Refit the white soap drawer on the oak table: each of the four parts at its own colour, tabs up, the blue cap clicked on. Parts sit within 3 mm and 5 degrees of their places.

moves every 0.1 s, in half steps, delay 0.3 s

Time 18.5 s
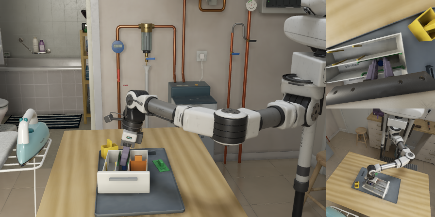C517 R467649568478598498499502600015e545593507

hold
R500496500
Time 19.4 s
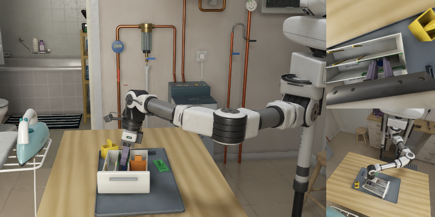C517 R467649568478598498499502600015e546593507

hold
hold
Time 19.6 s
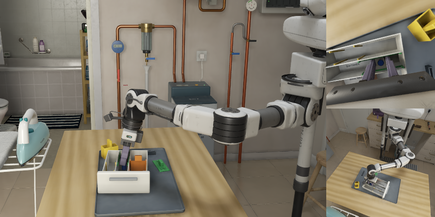C517 R467648568478597497499503600028e546592507

hold
hold
R500482500500500500516
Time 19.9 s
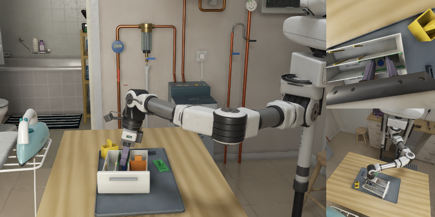C517 R467648568478598497499503600028e545592507

R502460502
R519436505501494504500
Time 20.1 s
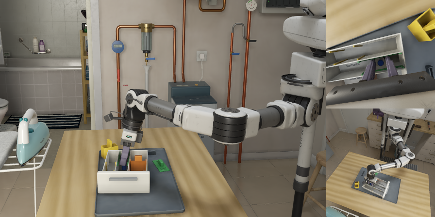C517 R467648568478598497499503600028e545592507

R541426511501486506500
R571440520499482508500
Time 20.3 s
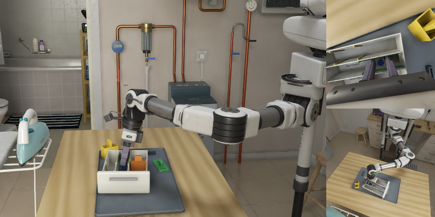C517 R467648568478598497499503600028e545592507

R590464527499482508500e530480472
R603494530499482508500
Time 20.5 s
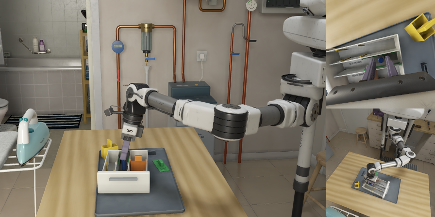C517 R468642568477597497497503600028e546589507

R601514529499482508500
R588544525499482508500
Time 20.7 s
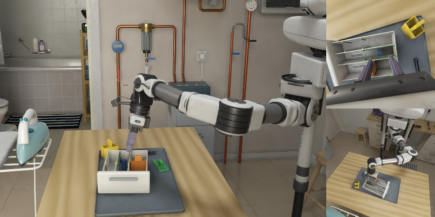C517 R474634570474597495491502600044e549584505

R566564519501484508500
R539566511501488506500
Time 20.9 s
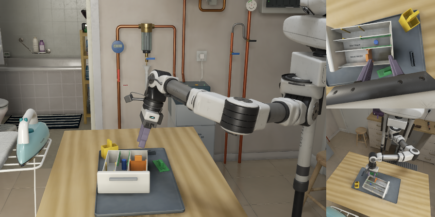C517 R485633573472596494485502599044e552583502

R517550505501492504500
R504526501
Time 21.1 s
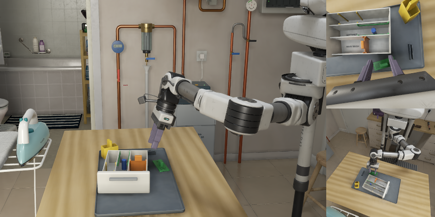C517 R494636575469595491478502598044e554583500

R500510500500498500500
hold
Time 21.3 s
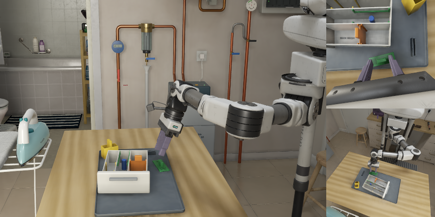C517 R499643577467594490474501597044e554586499

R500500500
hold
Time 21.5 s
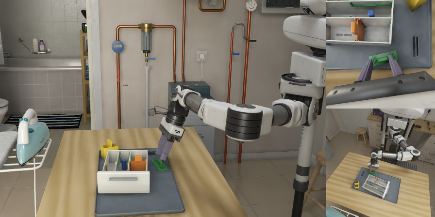C517 R499647577466593490472500596044e554588499

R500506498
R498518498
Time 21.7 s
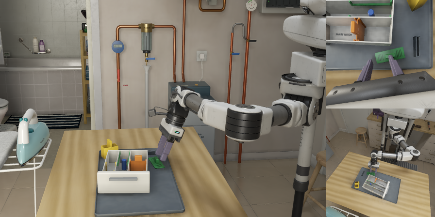C517 R499647577466594489472501596044e554588499

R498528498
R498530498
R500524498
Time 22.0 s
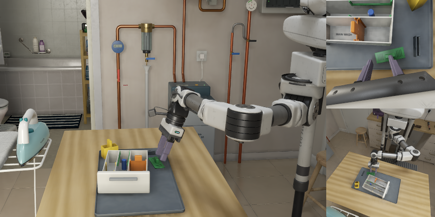C517 R499647577466594489472501596044e554588499

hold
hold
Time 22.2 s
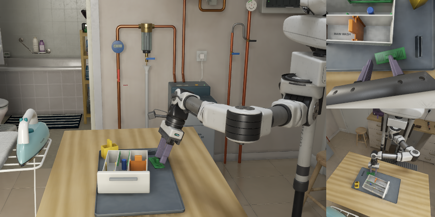C517 R499650577466594490472501596044e554589499

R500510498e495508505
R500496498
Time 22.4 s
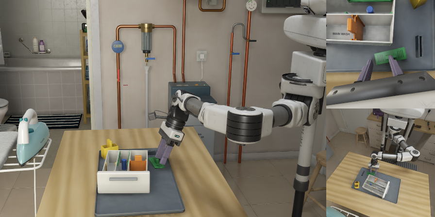C517 R499650577465593490472499596044e554589499

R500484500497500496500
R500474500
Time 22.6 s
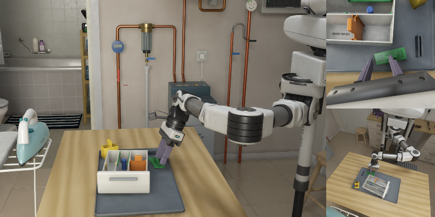C517 R499650577464593491472499596044e554590498

R502478500
hold
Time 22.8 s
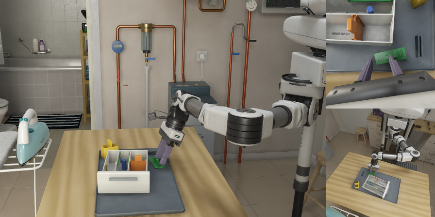C517 R499650577465593491472499596044e554590498

hold
hold
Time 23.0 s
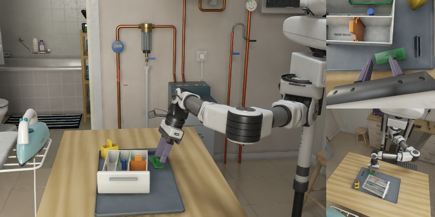C517 R499647576466593490472500596044e554589499

R492500514
R483500527
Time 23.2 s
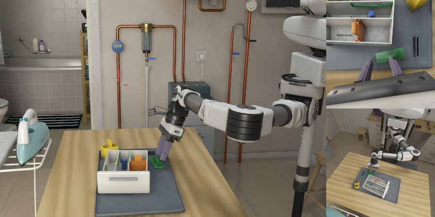C517 R499646576466593490472500596044e554588499

R480502534
R481502530
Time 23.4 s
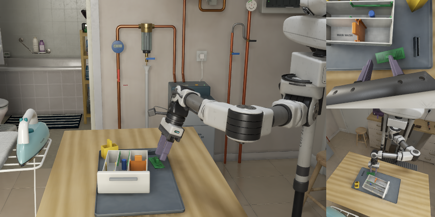C517 R499646576466593490472500596044e554588499

R489502518
R495500507
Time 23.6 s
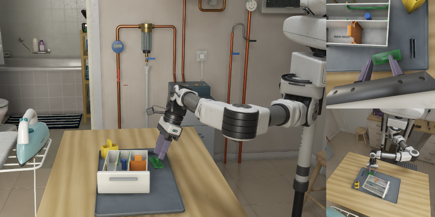C517 R497646579466594490472500596044e552588501

hold
hold
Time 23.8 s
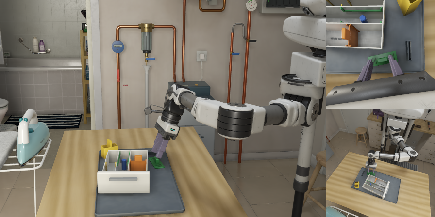C517 R495647583466594490472501596044e549588504

R500514500
R500526500
R502532502
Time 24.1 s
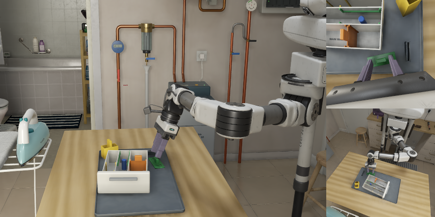C517 R495647583466594490472501596044e548588505

R502528502
R500518500
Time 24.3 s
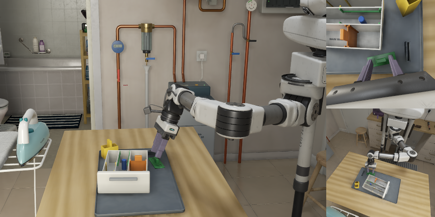C517 R495647583466593490472500596044e548588505

hold
hold
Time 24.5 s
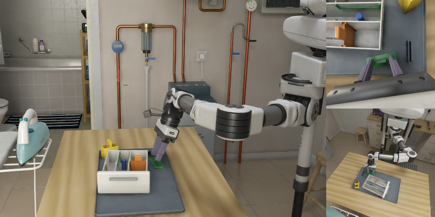C517 R495651583466594490472500596044e548590505

hold
R500500500500498500480
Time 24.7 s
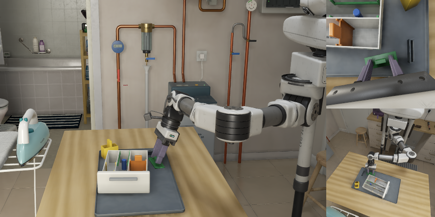C517 R495653583466593490472500596044e548591505

hold
hold
hold
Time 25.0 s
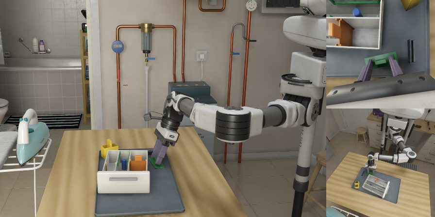C517 R495653583466593490472500596044e548591505

hold
hold
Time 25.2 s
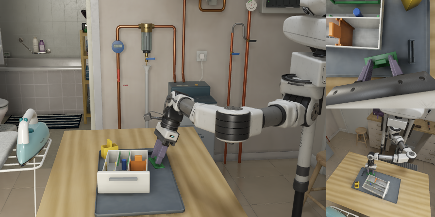C517 R495653583466593490471500596036e548591505

R500492500500502498493
R500476500500504498504
R496450499501506496500e507482493
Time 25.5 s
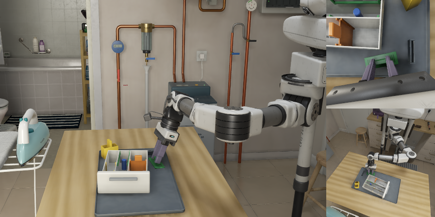C517 R495653583466593489471500596029e548591505

R489424494501510494500e509476492
R473416485503516491500e509468496
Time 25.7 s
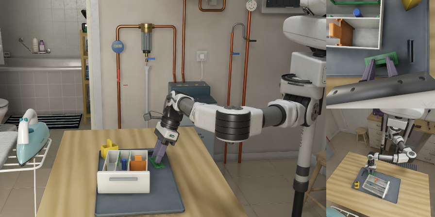C517 R495652583467594490472501596029e548590505

R453422474501518492500e508472497
R430444462503518491500
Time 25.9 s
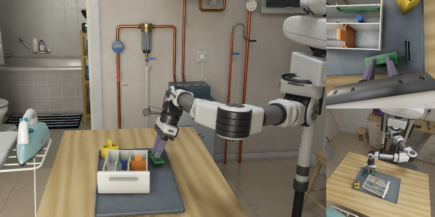C517 R495646583468594491474501597029e548588505

R417470454502518489500
R412496451502518489500
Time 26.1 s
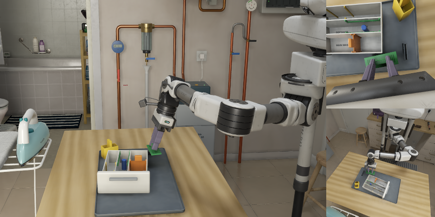C517 R491637581470595493480501598029e549585504

R415512454501516492500
R432524463499514494500
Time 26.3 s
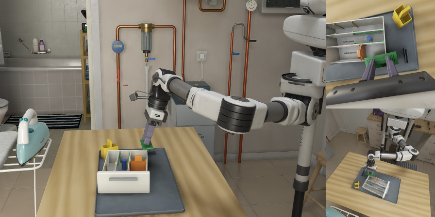C517 R484632577473596496487501599029e549584504

R459530477499510496500
R482526491
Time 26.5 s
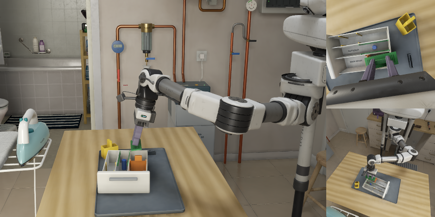C517 R475632572477597498493500600029e548584505

R493514497500502500500
hold
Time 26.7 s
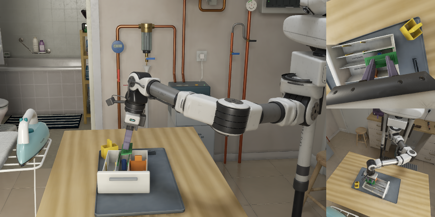C517 R468635569479598499497500600029e546586507

hold
hold
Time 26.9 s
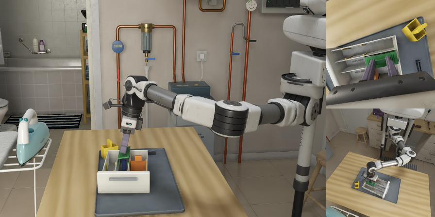C517 R467637568480598499499500600029e546587507

R502508500
R502514498
R498516498
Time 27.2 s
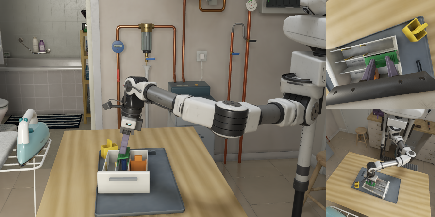C517 R467638568480598499499500600029e546588508

R496512501500500502500
R498510500500500512500
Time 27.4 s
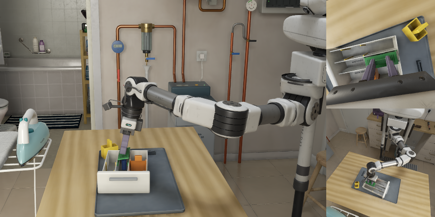C517 R467638568480598499499500600029e546588507

R502510500498500523500
R502510498498500523500
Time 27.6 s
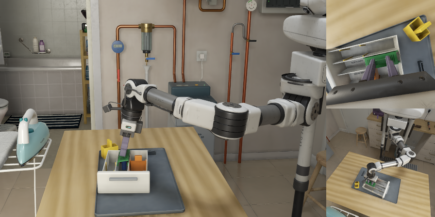C517 R467640568480598499499500600029e546589507

R502508502501500516500
R502506502502500510500
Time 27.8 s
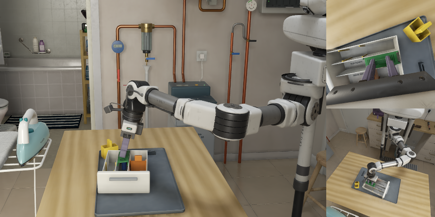C517 R467641568475597499499500600029e546589506

R502504500501500504500
hold
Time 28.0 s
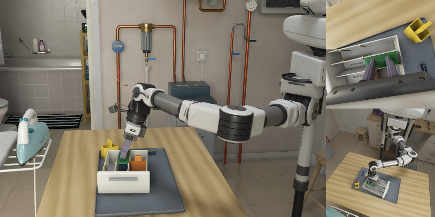C517 R467642568467594499499501600029e549590504

hold
R500502500500500498512
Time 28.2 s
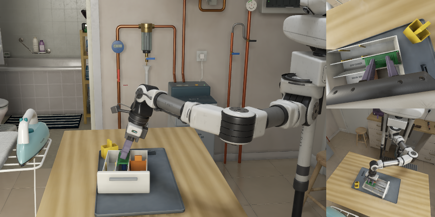C517 R467642568464593499499500600029e550591502

hold
hold
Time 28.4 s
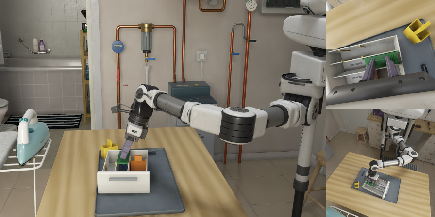C517 R467642568464593499499500600029e550591502

hold
hold
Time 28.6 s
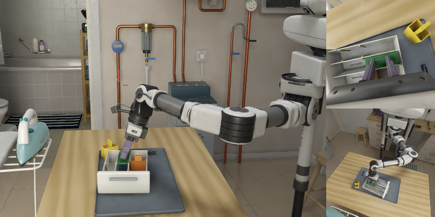C517 R467642568465594499498500600029e550591502

hold
hold
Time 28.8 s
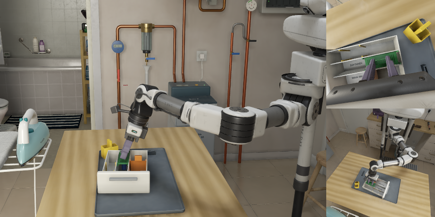C517 R467642568465594499499500600035e550590502

hold
R500480500
R499460506500498502500
R483450531499484504500
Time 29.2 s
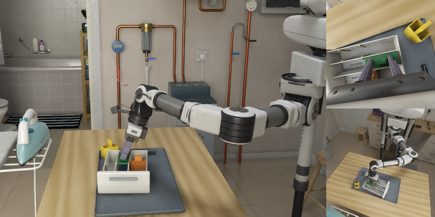C517 R467642568465594499499500600041e550591502

R468458561499470506500e448474562
R454476583497462507500e432480587
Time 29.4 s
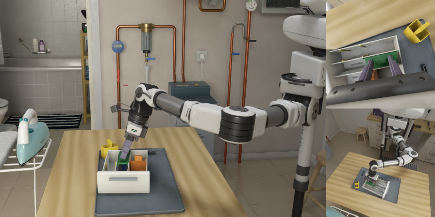C517 R467640568465594499499500600041e550590502

R451490590497460509500e430488600
R451498592497460509500
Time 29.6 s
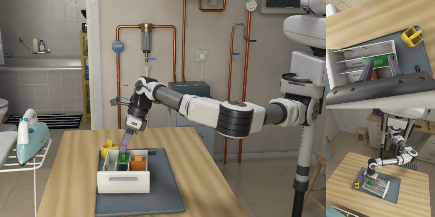C517 R465635572463593496492501600041e548587504

R455502587497460509500
R463510568497468507500
